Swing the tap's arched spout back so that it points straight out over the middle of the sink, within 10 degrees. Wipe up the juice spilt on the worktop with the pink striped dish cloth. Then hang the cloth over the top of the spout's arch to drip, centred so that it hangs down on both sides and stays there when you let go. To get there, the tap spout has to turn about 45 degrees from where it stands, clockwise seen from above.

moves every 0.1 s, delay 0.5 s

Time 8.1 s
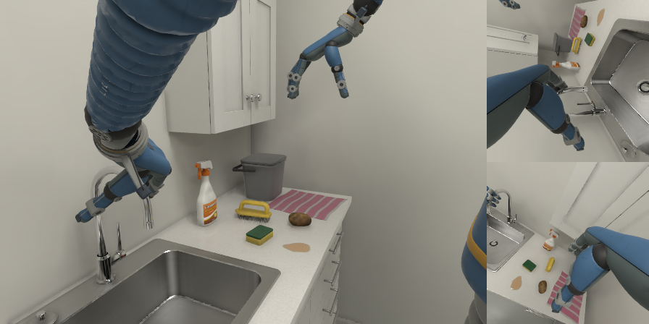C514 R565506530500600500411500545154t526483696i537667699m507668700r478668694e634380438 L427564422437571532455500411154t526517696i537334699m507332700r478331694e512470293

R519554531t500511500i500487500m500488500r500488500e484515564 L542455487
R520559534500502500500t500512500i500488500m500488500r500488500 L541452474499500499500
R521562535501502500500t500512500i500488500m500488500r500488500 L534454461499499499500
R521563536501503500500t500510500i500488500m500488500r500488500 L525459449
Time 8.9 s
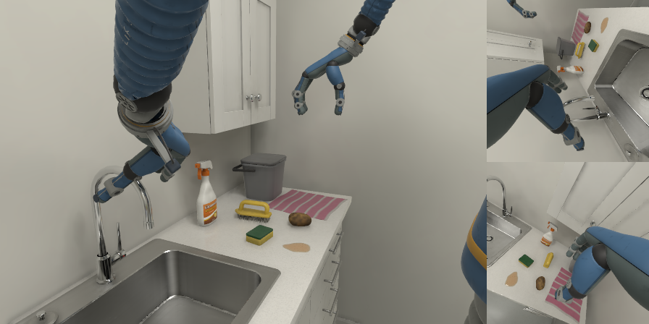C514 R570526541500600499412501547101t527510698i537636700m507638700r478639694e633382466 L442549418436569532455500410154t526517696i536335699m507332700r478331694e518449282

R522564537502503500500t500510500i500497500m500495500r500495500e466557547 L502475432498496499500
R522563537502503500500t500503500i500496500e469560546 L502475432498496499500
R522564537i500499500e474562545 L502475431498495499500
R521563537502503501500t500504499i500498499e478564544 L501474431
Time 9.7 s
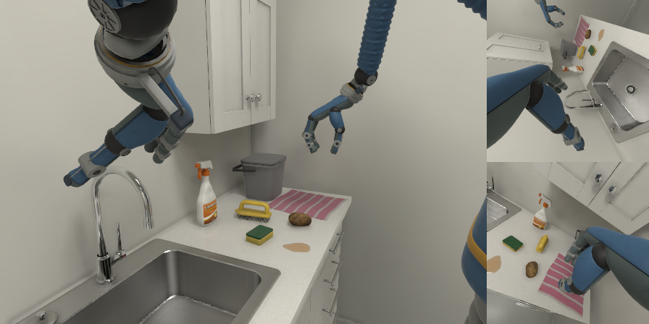C514 R582567564500600498414501551057t527532698i537614700m507616700r478616694e617410500 L448530378434569529460501408154t526517696i536335699m507332700r478331694e540444246

R519559534502503501500m500501500 L502474432498495498500e525561467
R517551530 L501476433497495498500e520568474
R514538523 L500478434497494499500
R509525515 L500482441
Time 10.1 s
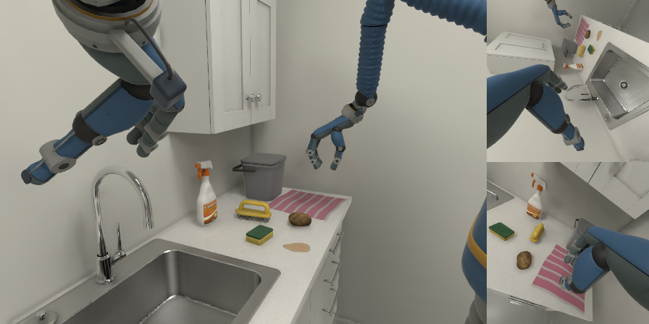C514 R587587575501600498415502553049t527538697i537612700m507614699r478616694e614429514 L448522356433569527464501407154t527518696i536335699m507332700r478331694e553450231

R505512508 L500485454498495499500
L501489470
R502501501502501500500 L501493483
R501500501
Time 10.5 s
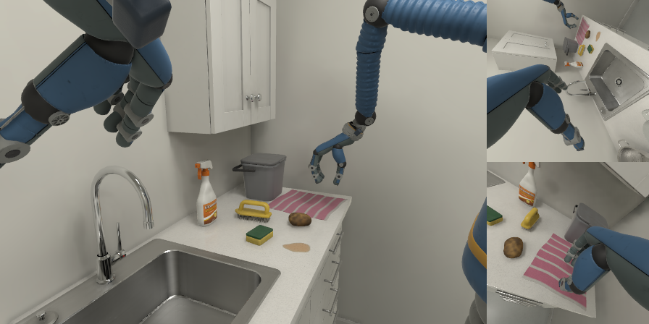C514 R593606586501600498416502555054t526535698i537614700m507615699r478616694e615446525 L449514336433570525466502406154t526518696i536335699m507332700r478331694e562475220

hold
hold
L503498500
hold
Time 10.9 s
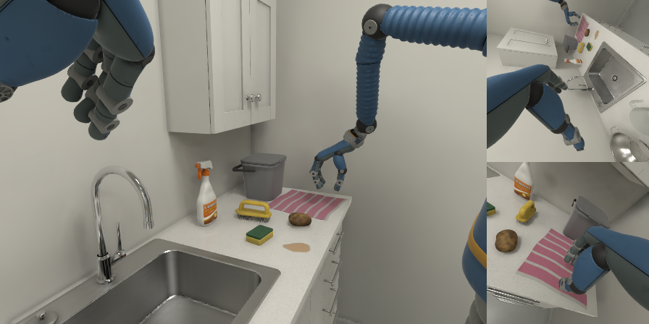C514 R594610589500600499417500555054t526535698i537614700m507615699r478616694e615450526 L449510322432570522470501405154t526518696i536335699m507332700r478331694e566484218

hold
hold
R502499500 L503498501
R502498500 L504498503
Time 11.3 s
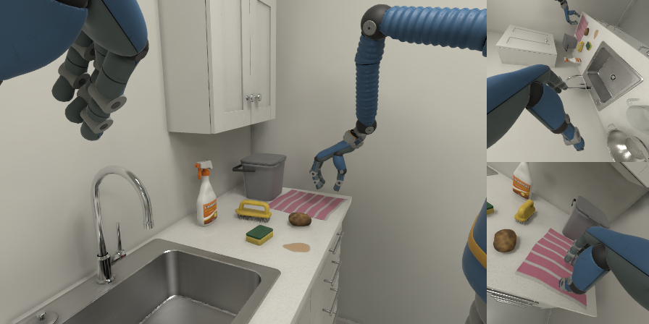C514 R594611589500600500417500556054t526535698i537614700m507615699r478616694e614450526 L449510321432571521471500404154t526518696i536335699m507332700r478331694e566484218

R503498500 L505497504
hold
hold
hold
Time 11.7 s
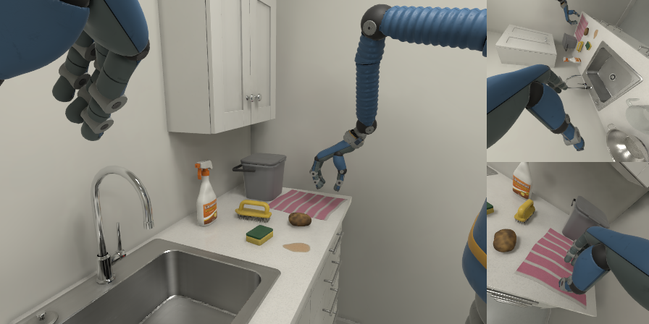C514 R594611589500600500417500556054t526535698i537614700m507615699r478616694e614450526 L449510321432571521471500404154t526518696i536335699m507332700r478331694e566484218

hold
R501506500
R502514500
R503529500
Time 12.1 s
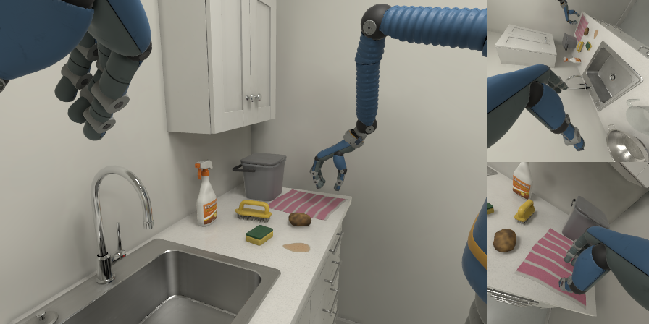C514 R594610589500600500417500556054t526535698i537614700m507615699r478616694e615450526 L449510321432571520471500404154t526518696i536335699m507332700r478331694e566484218

R503540501e495543507
R503543501e495544506
R503538501e495542504
R502530501
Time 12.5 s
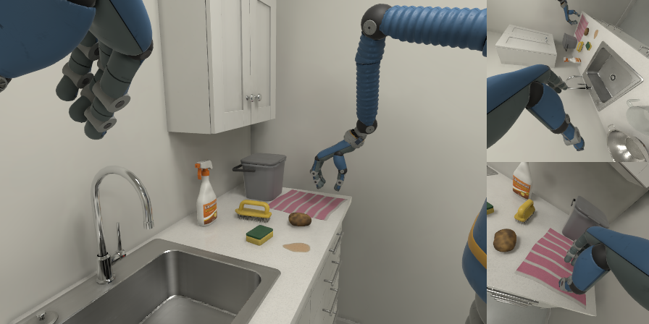C514 R594612589500600500417500556054t526535698i537614700m507615699r478616694e615451526 L449509321432571521471500404154t526518696i536335699m507332700r478331694e566484218

R502524500
R502520500
R501517499
R501511500
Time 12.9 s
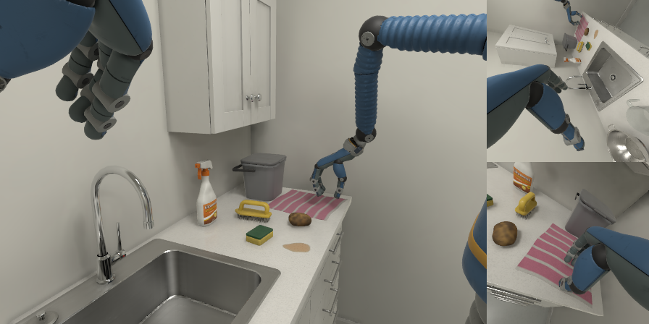C514 R595623589500600499417501556054t526535698i537614700m507615699r478616694e614463528 L449509321432571521471500404154t526518696i536335699m507332700r478331694e566484218

hold
Ri500501500
hold
Ri500502500
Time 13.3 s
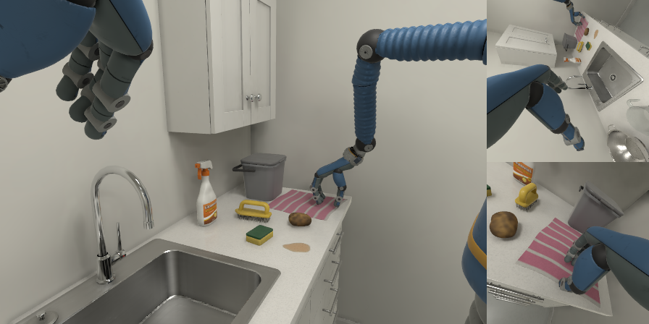C514 R595631589500600500417500556054t526535698i537614700m507615699r478616694e613470529 L449509321432571521471500404154t526518696i536335699m507332700r478331694e566484218

hold
Rt500505500i500497500m500496500r500496500
Rt500506500i500496500m500495500r500495500
Rm500495500r500495500
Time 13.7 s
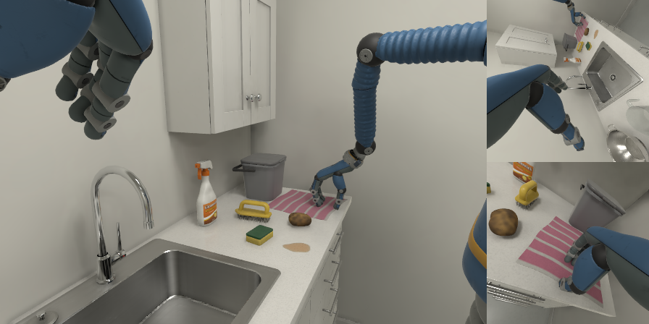C514 R595633589500600500417500556054t526534698i537614700m507615699r478616694e613471529 L449509321432571521471500404154t526518696i536335699m507332700r478331694e566484218

Rt500507499i500496500m500495500r500495500
Rt500507499i500496500m500495500r500495500
Ri500496500m500495500r500495500
Rt500504500i500496500m500495500r500495500
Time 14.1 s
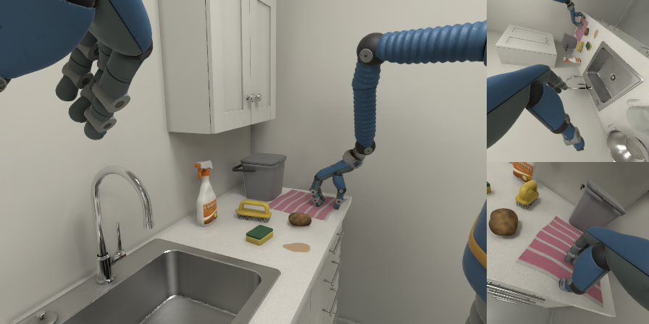C514 R595633589500600500417500556052t526535698i537613699m507613699r478613694e613471529 L449509321432571521471500404154t526518696i536335699m507332700r478331694e566484218

Rt500504500i501500500m500495500r500495500
Rt500505500m500495500r500495500
Rt500505500i500502500m500495500r500495500
Rt500505500m500495500r500495500
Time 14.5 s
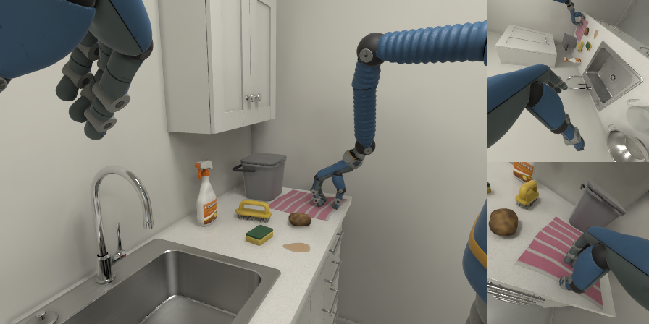C514 R595633589500600500417500556041t526540698i537608699m507606699r478606694e613471529 L449509321432571521471500404154t526518696i536335699m507332700r478331694e566483218

Rt500506500m500495500r500495500
Rt500507499m500495500r500495500
Rt500508499i500501500m500495500r500495500
Rt500508499m500495500r500495500
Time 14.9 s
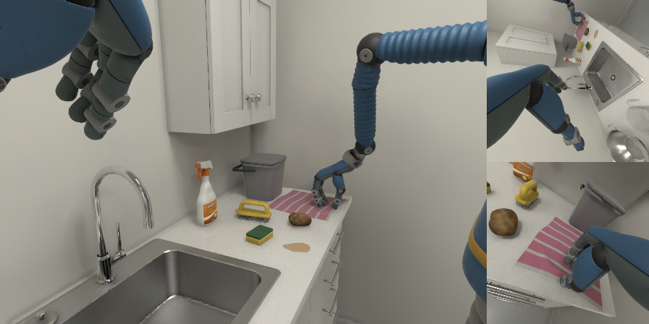C514 R595633589500600500417501556034t526543698i537608699m507599700r478599694e613471529 L449509321432571521471500404154t526518696i536335699m507332700r478331694e566484218

Rm500495500r500495500
Rt500506500m500495500r500495500
Rt500506500m500495500r500495500
Rt500507500m500495500r500495500
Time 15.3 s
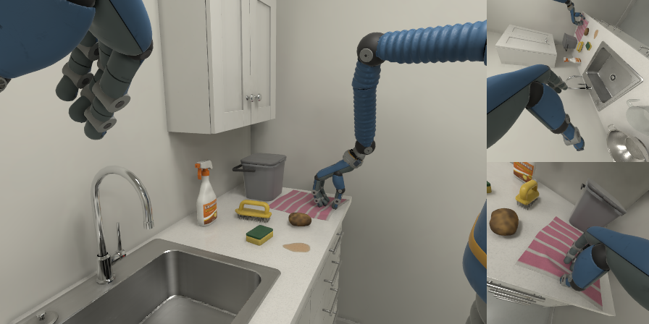C514 R595633589501600499417501556028t526547698i537608699m507593700r478593694e613471529 L449509321432571521471500404154t526518696i536335699m507332700r478331694e566483218

Rt500508499i500501500m500495499r500495500
Rt500509499m500496500
Rt500510499
Rt500509499i500501500
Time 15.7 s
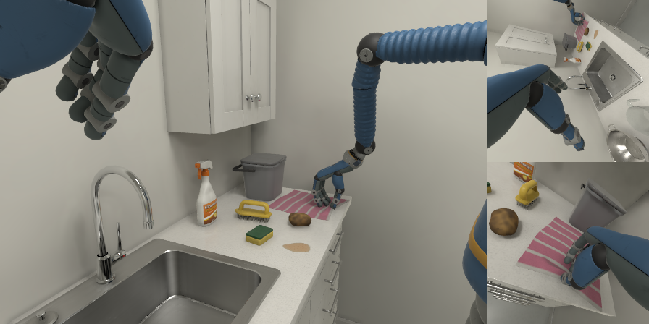C514 R595633589501600499417501556022t526550699i537608699m507587700r478587694e613471529 L449509321432571521471500404154t526518696i536335699m507332700r478331694e566483218

Rt500510499
Rt500509499
Rt500509499i500501501
Rt500509499
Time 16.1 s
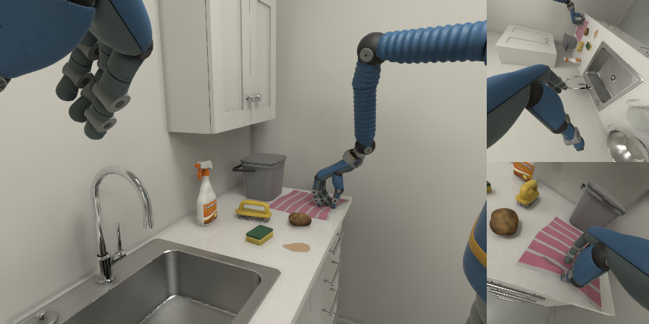C514 R595633589501600499417501556014t526555699i537609699m507581700r478581694e613471529 L449509321432571521471500404154t526518696i536335699m507332700r478331694e566483218

Rt501509497i500498499m500498499r500509500
Rt502520493i500491498m500495497r500508500
Rt503529489i500485497m500492496r500505500
Rt503530488i500486497m501491495
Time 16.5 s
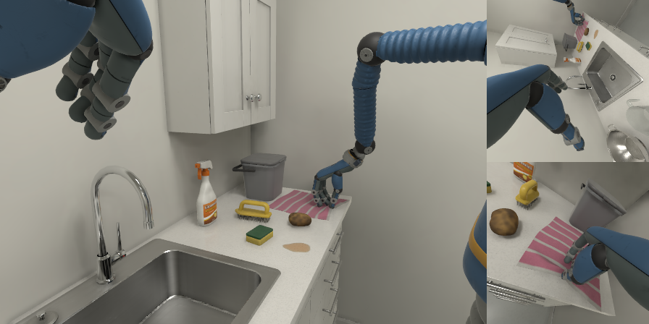C514 R595633589501600499417501556009t526560699i537610699m507580700r478581694e613471529 L449509321432571521471500404154t526518696i536335699m507332700r478331694e566483218

hold
Rt499520491 L503498500
hold
hold
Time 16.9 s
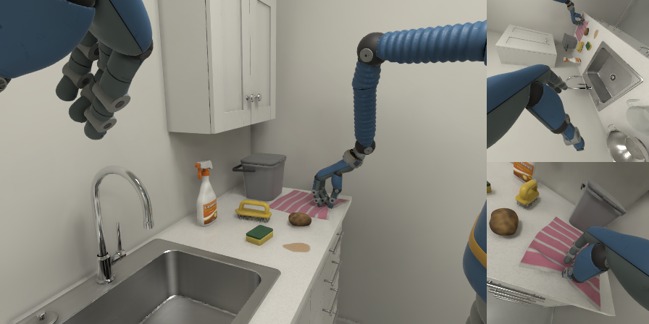C514 R595633589501600500417501556000t528568697i537604698m507581700r478588694e613471529 L449509321432571521471500404154t526518696i536335699m507332700r478331694e566483218

hold
hold
hold
hold
